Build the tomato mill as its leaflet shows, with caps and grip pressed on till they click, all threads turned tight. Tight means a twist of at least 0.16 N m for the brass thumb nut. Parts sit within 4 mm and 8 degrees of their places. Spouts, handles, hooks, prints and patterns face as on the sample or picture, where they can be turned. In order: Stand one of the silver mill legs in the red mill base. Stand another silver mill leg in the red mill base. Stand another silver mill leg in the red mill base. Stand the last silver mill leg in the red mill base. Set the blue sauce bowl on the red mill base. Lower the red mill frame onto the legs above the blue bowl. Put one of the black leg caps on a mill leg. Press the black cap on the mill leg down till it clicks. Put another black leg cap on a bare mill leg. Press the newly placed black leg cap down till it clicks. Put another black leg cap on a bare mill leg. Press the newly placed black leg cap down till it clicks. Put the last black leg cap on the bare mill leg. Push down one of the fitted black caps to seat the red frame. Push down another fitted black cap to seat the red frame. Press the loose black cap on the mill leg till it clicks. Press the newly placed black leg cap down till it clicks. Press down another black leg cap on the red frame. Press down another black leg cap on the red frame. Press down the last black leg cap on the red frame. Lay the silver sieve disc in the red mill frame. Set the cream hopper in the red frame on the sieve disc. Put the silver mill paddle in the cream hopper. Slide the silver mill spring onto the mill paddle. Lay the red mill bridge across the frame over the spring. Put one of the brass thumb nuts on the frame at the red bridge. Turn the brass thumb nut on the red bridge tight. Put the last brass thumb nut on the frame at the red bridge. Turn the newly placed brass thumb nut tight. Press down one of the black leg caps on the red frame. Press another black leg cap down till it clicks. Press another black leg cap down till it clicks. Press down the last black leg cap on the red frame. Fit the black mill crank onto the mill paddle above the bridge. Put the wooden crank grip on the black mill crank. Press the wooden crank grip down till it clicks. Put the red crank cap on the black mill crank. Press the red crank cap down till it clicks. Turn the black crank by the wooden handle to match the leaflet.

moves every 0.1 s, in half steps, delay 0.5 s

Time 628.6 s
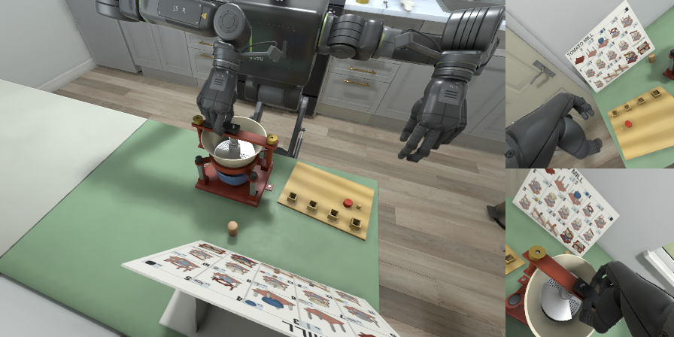C550 R484594361497600505470503405011t518528607i518564609m506545563r490543556l478542551e419539413 L585583339500600500533500595045t515483625i524423626m506423625r490460566l479461560e648564410

R499494502t500501499m500499505r500500504
R499484502m500499504r500500502l501499504
R499470502r500500502l500500502
R498456503m500500501
R498454503m500500501r500500501
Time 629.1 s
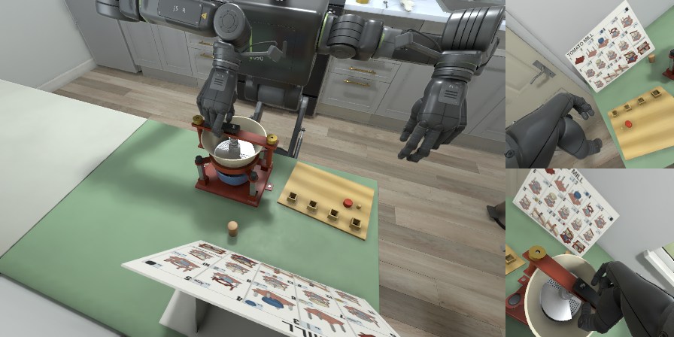C550 R484594361497600505470503405022t517522607i517572608m506545569r490541561l478541554e419539413 L585583339500600500533500595045t515483625i524423626m506423625r490460566l479461560e648564410

R498460503r500499501
R501474503
R499486502r500499501
hold
hold
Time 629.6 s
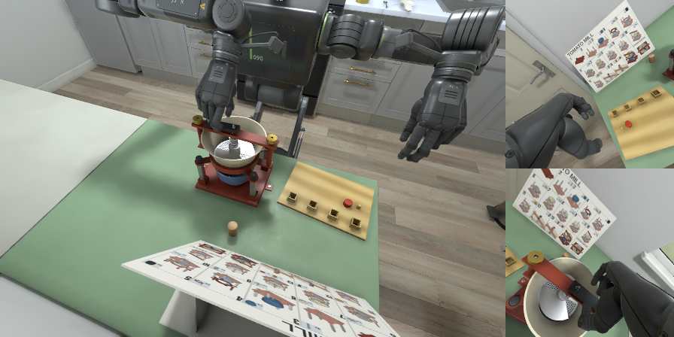C550 R483588361497600505470503405020t517522606i517572608m506544574r490541565l478539559e419537414 L585583339500600500533500595045t515483625i524423626m506423625r490460566l479461560e648564410

R485498510 L484502500500504500500t500497500i500504500m500502500
R471498517498500499500 L468510495500510500500t500496500i500503500
R445498530e455500540 L440520487500518500500t501482496i499510498m500508498r500500498l500500498
R425498539498502499500 L418528481500526500500t500497500i500502500m500503500r500500499l500501500
R406496548498502499500 L401534475500530500500t501488498i500507499m500506499r500500499l500500499
R401496552 L394538474500532500500t499507501i501497500m500499501r500500501l500500501
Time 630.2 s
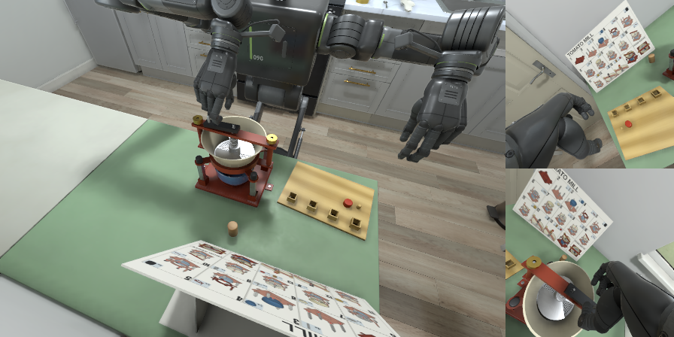C550 R484584361497600505470503405020t517523606i517572608m506544574r490540566l478539559e419534415 L585583339500600500533500595045t515483625i524423626m506423625r490460566l479461560e648564410

R397496555498500499500 L391540472497534501500t500505501i500498500
R397496555e429526602 L392542474497534501500e443460431
R398496553498502499500e437528609 L393540473499534502500
R398496553e446530612 L394538474499534502500i500499500
R400498554 L393540473499534502500t500501500
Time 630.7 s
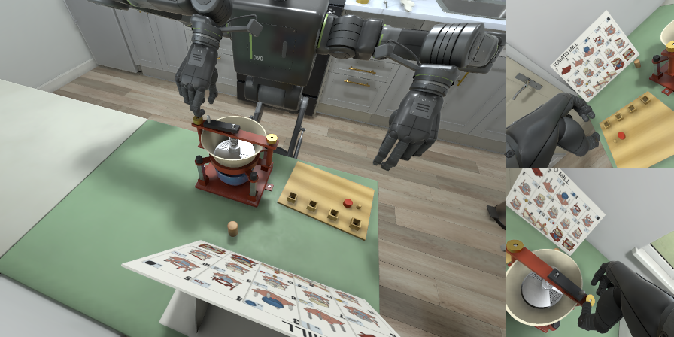C550 R470584368497600503470502405020t517523606i517572608m506544574r490540566l478539559e408536425 L571589335500600501547499588029t515473624i523430625m506429624r490460565l479461559e644557402

R398498553500500500500 L393542473499534502500
R398496553498502499500 L391540472499534502500
R398496553 L391538472497534501500
R400496554 L393538473497534501500
R401496552498500499500 L394540471499534502500
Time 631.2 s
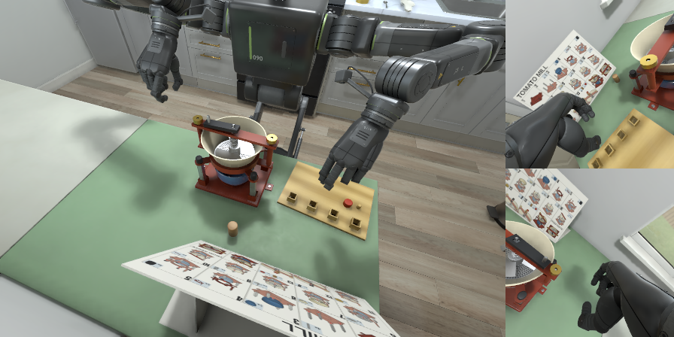C550 R446583380498600502469501405020t517523606i517572608m506544574r490540566l478539559e391543451 L545599328500600501570500572035t515478624i523428625m506428625r490460566l478461560e630548384

R405496550 L394542471499534502500e396536452
R414498546498502499500 L395542472500534500500e389538459
R434498535 L402540473499532502500
R457498525 L411540477499528502500
R481496512 L442538484499520502500
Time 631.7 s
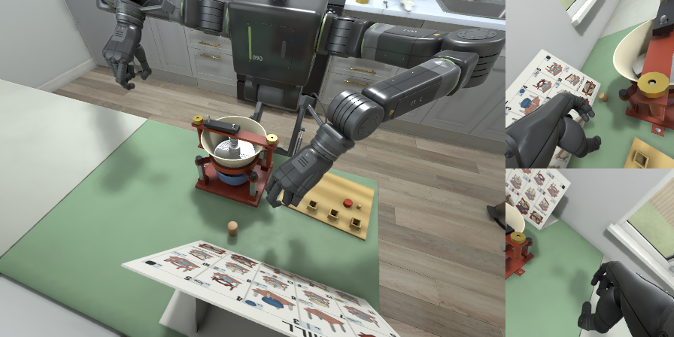C550 R421583392499600501468501405020t517523606i517572608m506544574r490540566l478539559e385554478 L519609321500600500587500549036t515479624i523428625m506428625r490460566l478461560e609550368

L472532492
L495520497
hold
hold
L502498501
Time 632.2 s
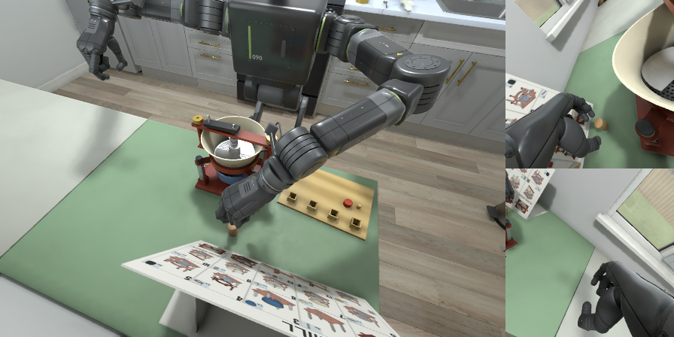C550 R402583402500600500467500406020t517523606i517572608m506544574r490540566l478539559e387562495 L494620314500600501597500524036t515479624i523428625m506428625r490460566l478461560e583560358

hold
hold
hold
R505498499 L504496500
L506496501
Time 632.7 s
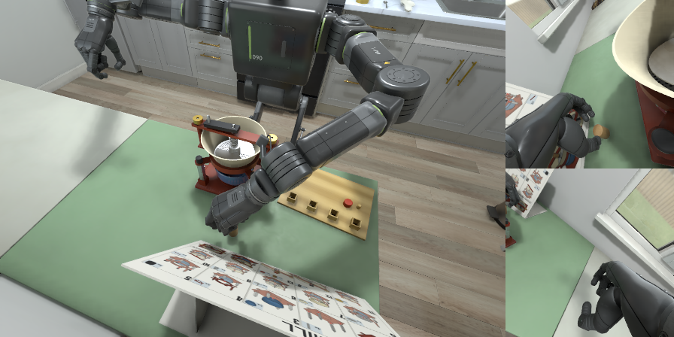C550 R401583402500600500467500405020t517523606i517572608m506544574r490540566l478539559e387562496 L490625313500600500598500519036t515479624i523428625m506428625r490460566l478461560e578564358

hold
R503496502
L502498501
hold
L502502501500502500500
L503510502
L503520502498502499500
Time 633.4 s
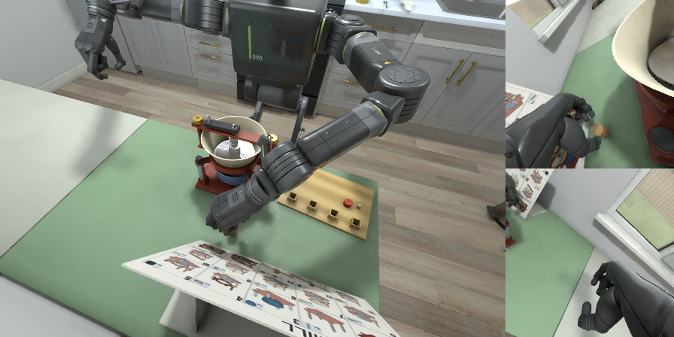C550 R402583402500600500467500406020t517523606i517572608m506544574r490540566l478539559e387562496 L490625313500600500598500520036t515479624i523428625m506428625r490460566l478461560e578564358

L504526500
L503528499
L503524499
L502518501
hold
L502500501
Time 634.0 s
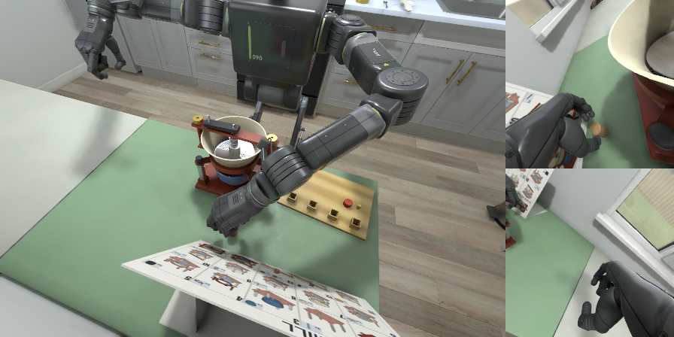C550 R402583402500600500467500406020t517523606i517572608m506544574r490540566l478539559e387562496 L490627313500600500598500518036t515479624i523428625m506428625r490460566l478461560e578565358

hold
hold
Lt500495500i500504500m500504500
hold
Lt500495500i500504500m500504500
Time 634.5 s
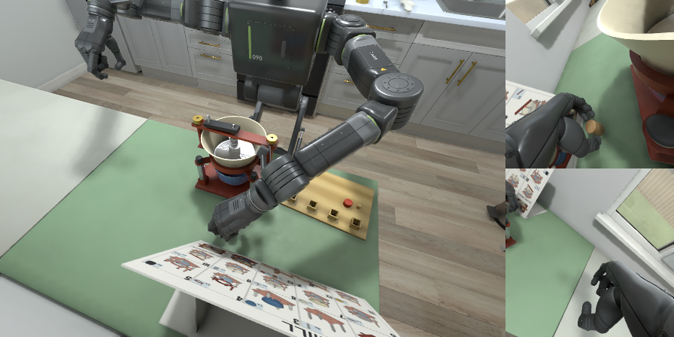C550 R402583402500600500467500406020t517523606i517572608m506544574r490540566l478539559e387562496 L490632313500600500598500518036t515479624i523428625m506428625r490460566l478461560e577569358

Lt500495500i500504500m500504500
Lt500496500i500504500m500504500
Lt500496500i500504500m500504500
Lt500496500i500504500m500504500
Lt500500499i500499500m501500500
Lt500494498i500502499m500502499r500500499l501500499
Lt501489497i499504499m500504498r500500497l501500497
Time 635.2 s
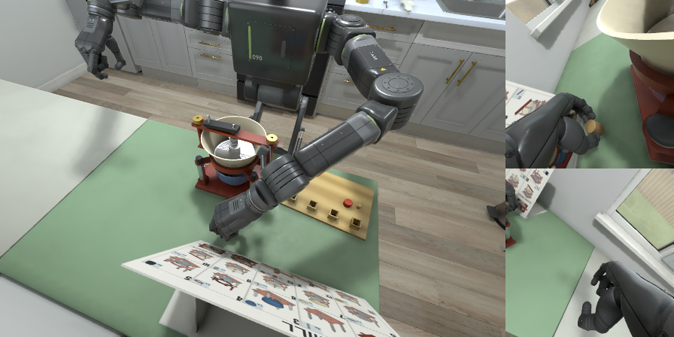C550 R402583402500600500467500406020t517523606i517572608m506544574r490540566l478539559e387562496 L490632313500600500598500518024t515472624i523433625m506433625r490460566l478461560e577569358

Lt501485496i499507498m499506497
Lt501487496r500500497
Li499507498m500507498r500500497l501500498
Ll501500498
Lt501488497r500500497l500500498
Lr500500497l500500498
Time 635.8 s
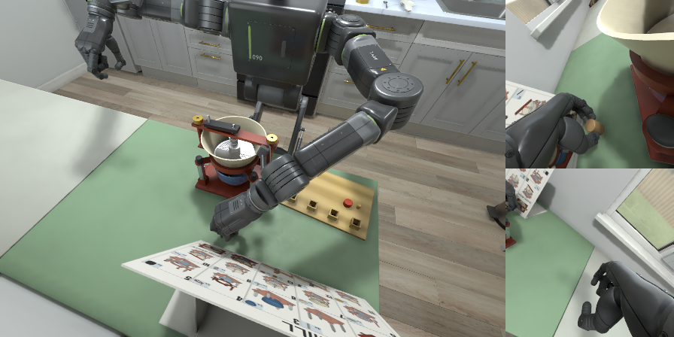C550 R402583402500600500467500406020t517523606i517572608m506544574r490540566l478539559e387562496 L490632313500600500598500518020t515470624i524435625m506435625r490460565l479461559e577569358

hold
Lr500499497l500499498
L503484502e501486498
L502468504e503476499
L499442509r499499499l500499499e506462501
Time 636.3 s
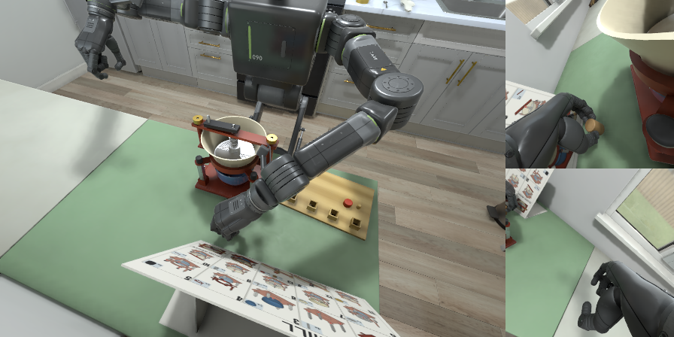C550 R402583402500600500467500406020t517523606i517572608m506544574r490540566l478539559e387562496 L490632313500600500598500518018t515469624i523435625m506436625r490460561l479461555e577569358

L496422519
L493404531
L489394542r500499499l500499499
L486388547e511436509
L487388548e505434510
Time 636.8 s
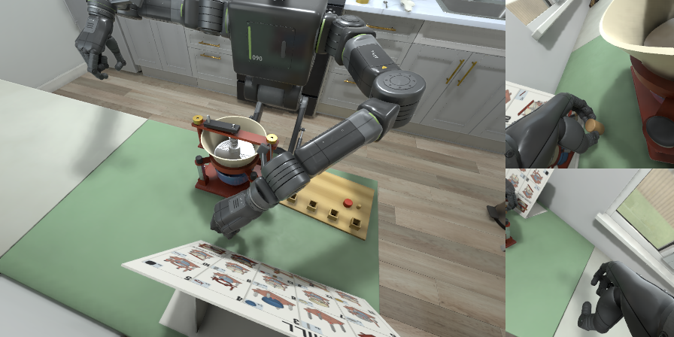C550 R402583402500600500467500406020t517523606i517572608m506544574r490540566l478539559e387562495 L490630313500600500598500518018t515469624i523435625m506436625r490459557l479460552e578566358

L487388548e505432515
L486386550e496436514
L486388550e496440514
L485392552e496444519
L482406564502500501500e493444519
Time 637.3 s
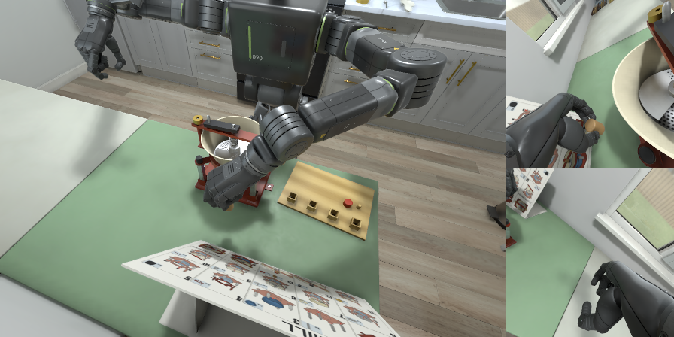C550 R402583402500600500467500406020t517523606i517572608m506544574r490540566l478539559e387562496 L488608320500600499598500518018t515469624i523435625m506436625r490458556l478458551e581554359

L477426577
L473456596
L468480607
L466496610
L470502601e478464517
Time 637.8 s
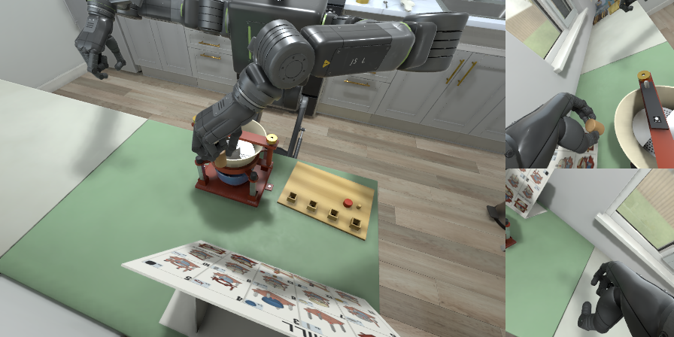C550 R402583402500600500467500406020t517523606i517572608m506544574r490540566l478539559e387562496 L484581332500600499598500519018t515469624i523435625m506436625r490458556l478458551e581538363

L479512574
L490522543
L500520516
hold
hold
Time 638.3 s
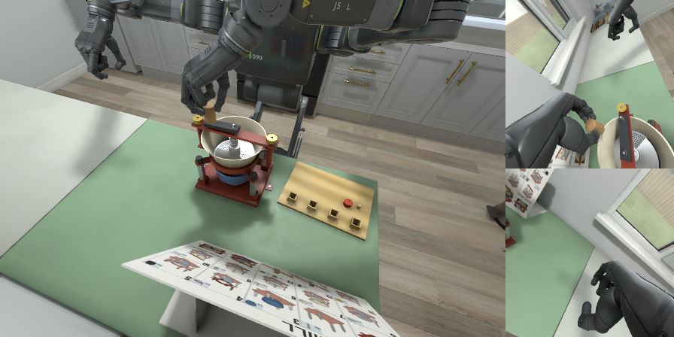C550 R402583402500600500467500406020t517523606i517572608m506544574r490540566l478539559e387562496 L477572354500600500598500519018t515469624i523435625m506436625r490458556l478458551e579528367

hold
hold
L501502503497500498500
L501508503494500499500
L500514504494500499500
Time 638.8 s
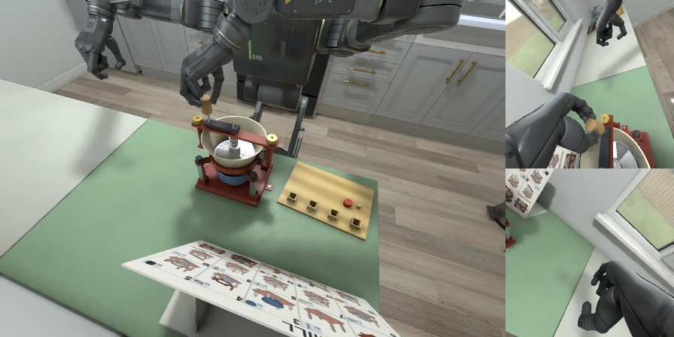C550 R402583402500600500467500406020t517523606i517572608m506544574r490540566l478539559e387562495 L474575364500600500598500519018t515469624i523435625m506436625r490458556l478458551e576525368

L501516503496500500500
L502514501
L503512502
L503508502
hold
hold
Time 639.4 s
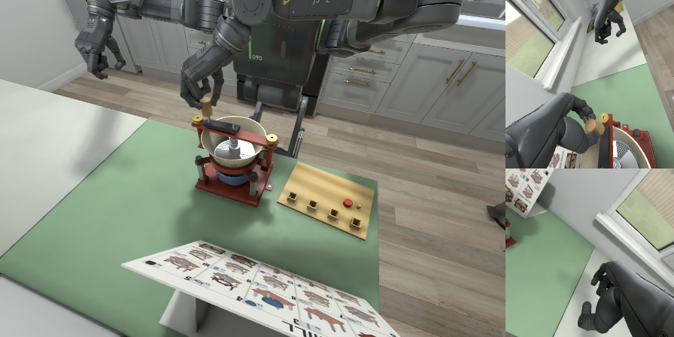C550 R402583402500600500467500406020t517523606i517572608m506544574r490540566l478539559e387562495 L474577365501600497598499519018t515469624i523435625m506436625r490458556l478458551e576525368

hold
L502502501
L502506501
L502510501
L503510502
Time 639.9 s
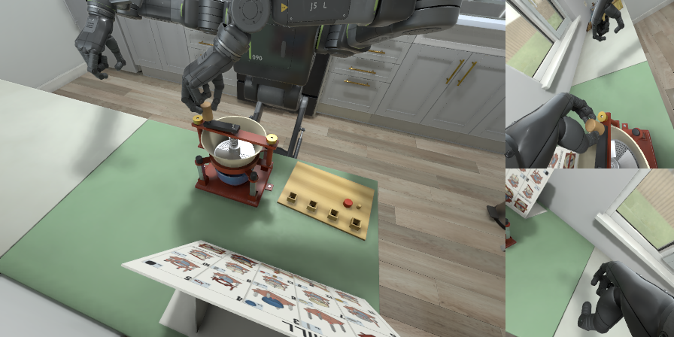C550 R402583402500600500467500406020t517523606i517572608m506544574r490540566l478539559e387562495 L474580365501600496598499519018t515469624i523435625m506436625r490458556l478458551e575525368

hold
hold
L502498501
hold
hold
Lt501494498i500503499m500503498
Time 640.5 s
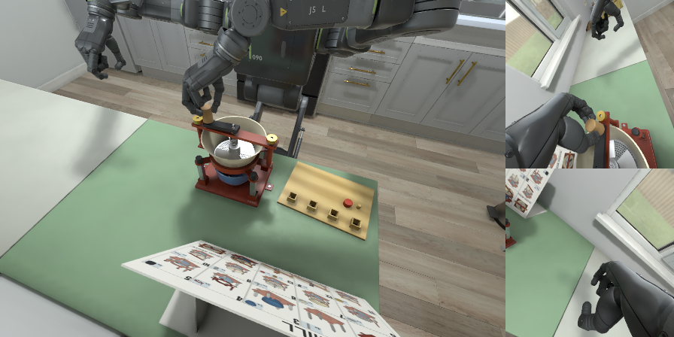C550 R402583402500600500467500406020t517523606i517572608m506544574r490540566l478539559e387562495 L473582365501600496598499519018t515469624i523435625m506436625r490458556l478458551e575526367

Lt500499500i500499500m500501500
Lt500501500m500499500
Lt500501500i500498500m500498500
Lt500502500i500498500m500497500
Lt500503500i500497500m500497500
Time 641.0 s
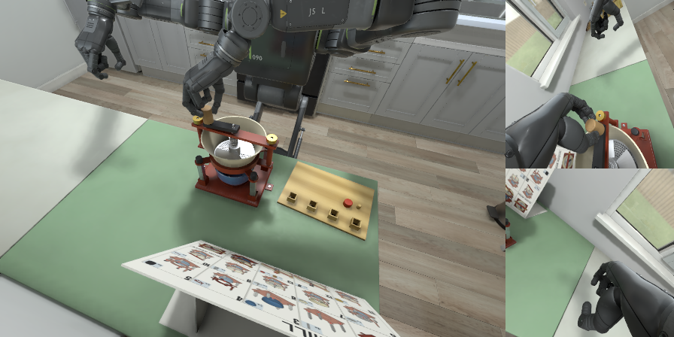C550 R402583402500600500467500406020t517523606i517572608m506544574r490540566l478539559e387562495 L473582365501600496598499519018t515469624i523435625m506436625r490458556l478458551e575526367

Lt500509500i500492500m500492500r500500503l501502502
Lt500511500i500491500m500490500r500501504l500501502
Lr500502508l501502506
Ll500500504
Ll500501502
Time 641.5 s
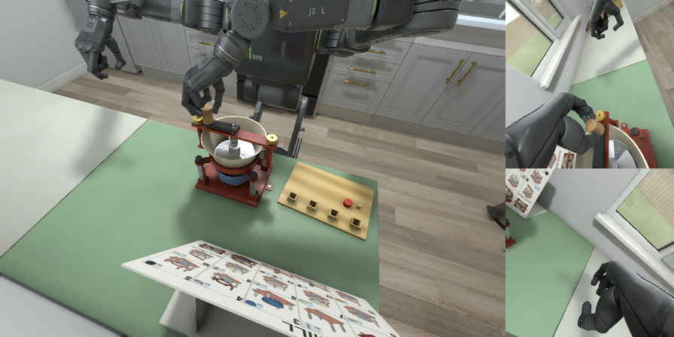C550 R402583402500600500467500406020t517523606i517572608m506544574r490540566l478539559e387562495 L473582365501600496598499519023t515472624i524433625m506434625r490458556l478458551e575526367

Lr500500502l500500502
L502490501r500500502
L502476501
L509464501502500501500l500500502e508488507
L523460500506500501500e524490507
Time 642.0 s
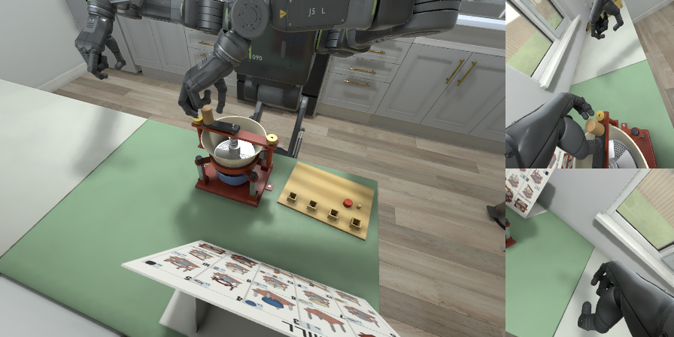C550 R402583402500600500467500406020t517523606i517572608m506544574r490540566l478539559e387562495 L473582365501600496598500519044t515483624i524424625m506423625r490460563l479460556e575526367

L537470497
L543484495503500502500l501501501
L534494497502500501500
hold
hold
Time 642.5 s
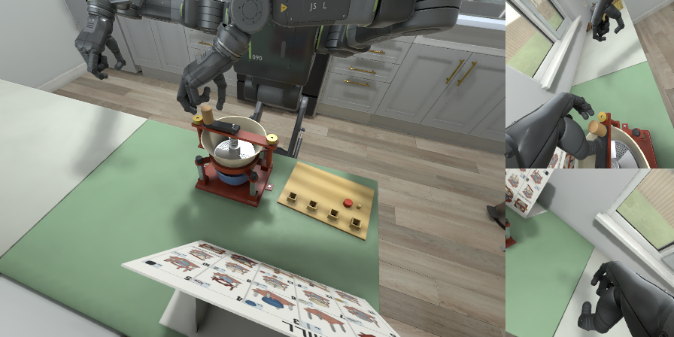C550 R402583402500600500467500406020t517523606i517572608m506544574r490540566l478539559e387562495 L474579365501600497598500519045t515483624i524423625m506423625r490460566l478460558e576525368

hold
R502498501
L503500502
L505506503
L505514503
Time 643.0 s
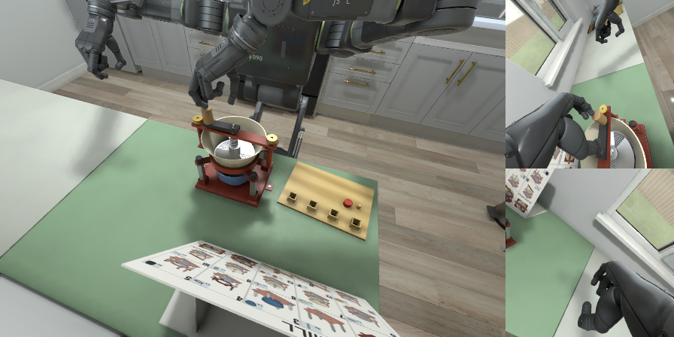C550 R402583402500600500467500405020t517523606i517572608m506544574r490540566l478539559e387562495 L481575364500600500598500519045t515483624i524423625m506423625r490460566l479461560e583526369

L503518502
L504518500
L504516500
L506520501
L506524501501500498500
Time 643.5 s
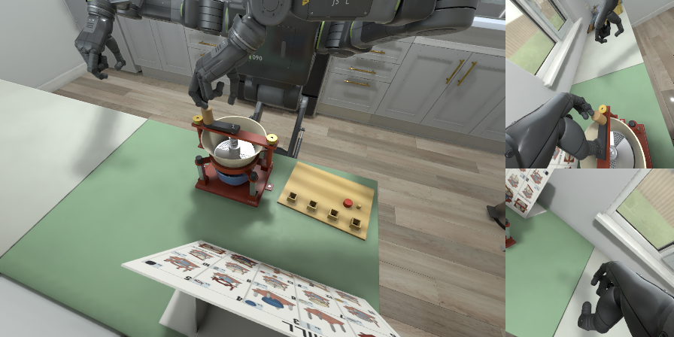C550 R402583402500600500467500406020t517523606i517572608m506544574r490540566l478539559e387562495 L481576364500600500598500519045t515483624i524423625m506423625r490460566l479461560e583526368

L506528501i500499501
L506528501
Lm500499501
hold
L504526500502500492500i500498501
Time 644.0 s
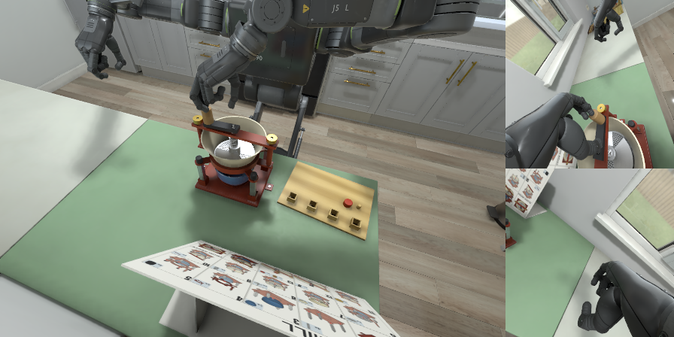C550 R402583402500600500467500406020t517523606i517572608m506544574r490540566l478539559e387562495 L481578364498600499598502519045t515483624i524424625m506423625r490460566l479461560e584527368

hold
L504522500m500498501
L504514500i501497502
L504502500
L503490499
L502480501i501497501e490482508
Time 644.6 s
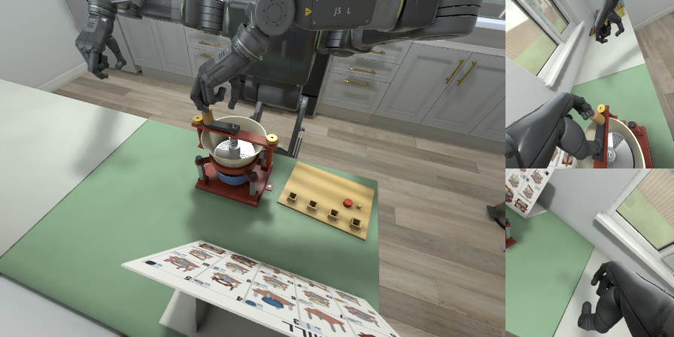C550 R402583403500600500467500405020t517523606i517572608m506544574r490540566l478539559e387562495 L481579364496600499598504519044t515483624i523424625m506424625r490460566l479461560e585528368

L502470501m500501500
L503472502i500501499
L503482502
Li499502499
hold
hold
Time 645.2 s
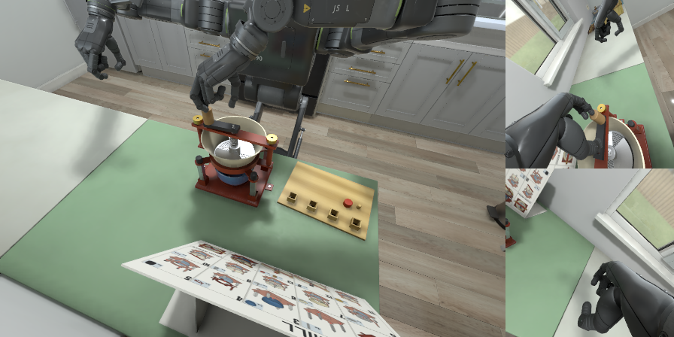C550 R402583402500600500467500406020t517523606i517572608m506544574r490540566l478539559e387562495 L481577364499600500598501519046t515483624i524422627m506422626r490460566l479461560e584527368

L516498496500498500500t500495500i500506500m500506500
L537494489500496500500
L569490478500492500500
L594486472500488500500i500502499m500502499e585510518
L611486467500486500500t500489498i499506499m500506498r500499498l500499498e598514527
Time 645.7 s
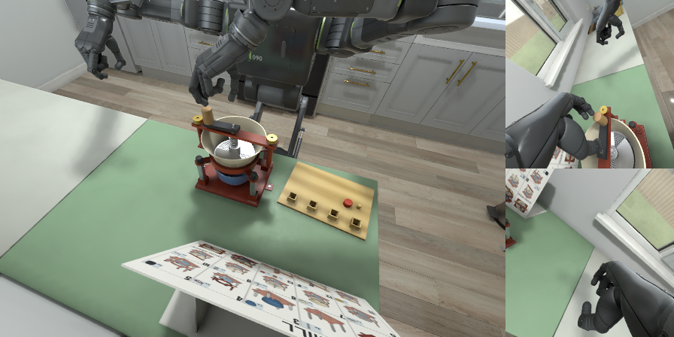C550 R402583402500600500467500406020t517523606i517572608m506544574r490540566l478539559e387562495 L481574364500600500598500519045t515483624i524423626m506423626r490460566l479461560e584525369

L617484465500484500500t499500500i500501500m500501500r500499500l500499500e601522530
L617486465500486500500t500493499i500504500m500503499r500500499l500500499e596526534
L618486463500486500500t500504501i501497500m500497501r500500501l500501501
L618492463500486500500
L617502465501484498500r500500501
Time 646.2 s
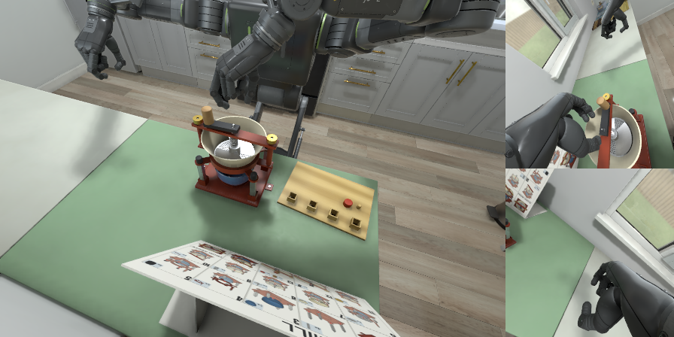C550 R402583402500600500467500405020t517523606i517572608m506544574r490540566l478539559e386562495 L494572360500600500597500525034t515479624i524429625m506429625r490460566l479461560e594527371

L606532468501484498500e573544542
L595562471499484497500
L584586473498484499500
L577594476500484500500
L572598478500484500500
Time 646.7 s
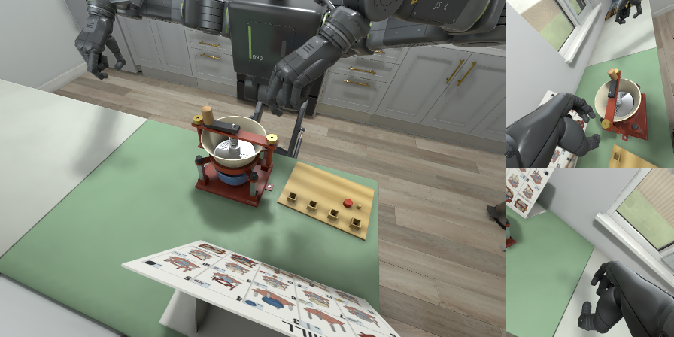C550 R402583402500600500467500406020t517523606i517572608m506544574r490540566l478539559e387562495 L522569351499600500593501537031t515476624i524430625m506430625r490460566l479461560e618534379

L572596478501486498500
L572598478501486498500
L572596478500486500500
L572598478498484499500
L572596478498484499500
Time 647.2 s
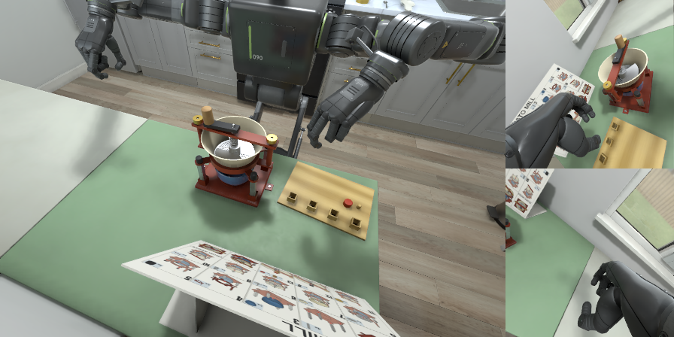C550 R402583402500600500467500406020t517523606i517572608m506544574r490540566l478539559e387562496 L544587344499600500587501549032t515477624i524429625m506429625r490460566l479461560e634547389

L566594479500486500500
L560588482500488500500
L540572487500490500500
L523552493
L508526498
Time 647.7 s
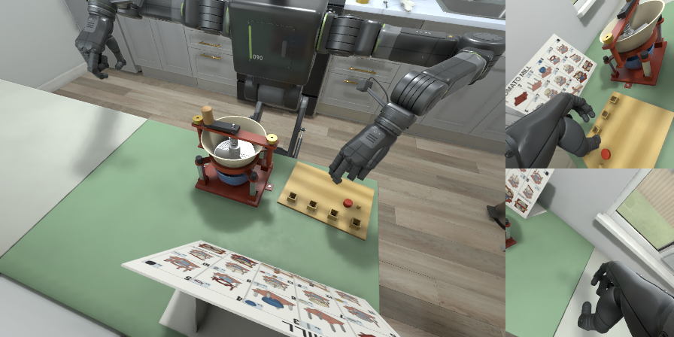C550 R402582402500600500467500406020t517523606i517572608m506544574r490540566l478539559e387562496 L561610339500600500580500559033t515477624i524429625m506429625r490460566l479461560e642559398

hold
hold
hold
hold
L498498499
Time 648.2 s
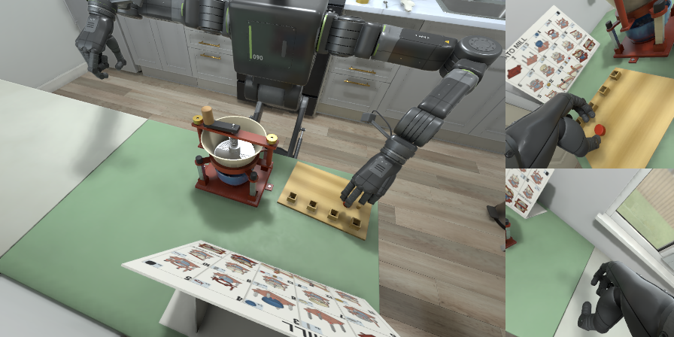C550 R402582402500600500467500406020t517523606i517572608m506544574r490540566l478539559e387562496 L572628335500600501575500566033t515477624i524429625m506429625r490460566l479461560e645564403

L497498498
hold
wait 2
L499512502498500499500
L499526502
L501536503
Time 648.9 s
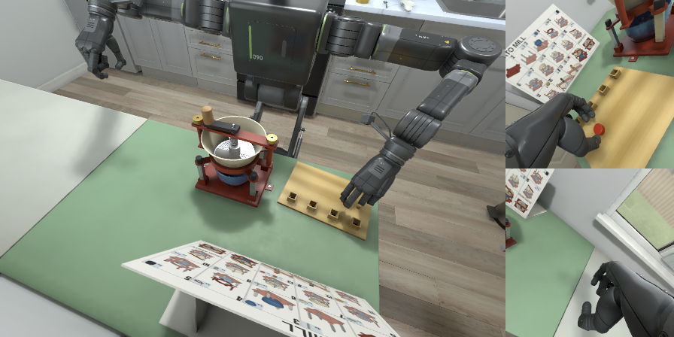C550 R402582402500600500467500406020t517523606i517572608m506544574r490540566l478539559e387562495 L571629335500600500575500566033t515477624i524429625m506429625r490460566l479461560e645564403

L502534501
L502522501
hold
L500500500
hold
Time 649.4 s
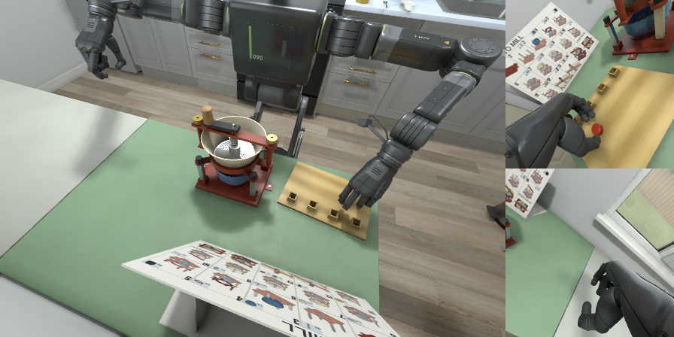C550 R402582402500600500467500406020t517523606i517572608m506544574r490540566l478539559e387562495 L571632335500600500575500566033t515477624i524429625m506429625r490460566l479461560e645564402

hold
Lt500494500i500504500m500505500
hold
Lm500505500
Lt500494500i500504501m500505500
Lt500493500m500505500
Li500505500m500505500
